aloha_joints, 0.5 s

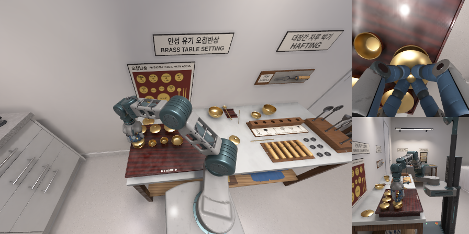R joints 18 -78 43 70 0 67 -3, 463 364 145, 0 0 -100, 47 88 0, 9, tips 0 -13 158, 15 0 157, 0 15 158, -13 0 157. Torso joints 590. Base. Camera 20 156 783, 69 -6 -72, -9 -100 0
[0.317, -1.357, 0.755, 1.226, 0.007, 1.164, -0.051, 0.06, 0.000, -0.013, 0.158, 0.015, 0.000, 0.157, 0.000, 0.015, 0.158, -0.013, 0.000, 0.157, 0.590, 0.000, 0.000, 0.000]

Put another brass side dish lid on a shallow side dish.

[0.333, -1.377, 0.783, 1.260, 0.006, 1.102, -0.049, 0.00, 0.000, 0.002, 0.150, -0.005, 0.000, 0.144, 0.000, -0.009, 0.144, 0.008, 0.000, 0.144, 0.590, 0.000, 0.000, 0.000]
